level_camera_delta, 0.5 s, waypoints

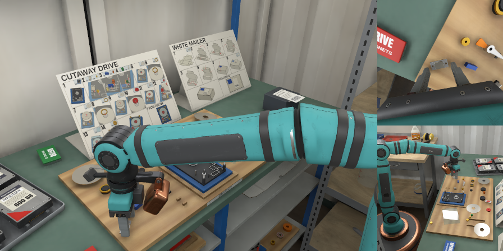R -146 613 560, 0 100 0, 5 0 100, 52. Base. Camera 647, 1 51 86, 100 -1 0

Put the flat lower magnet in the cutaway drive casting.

R500506500500500500494 B500500500
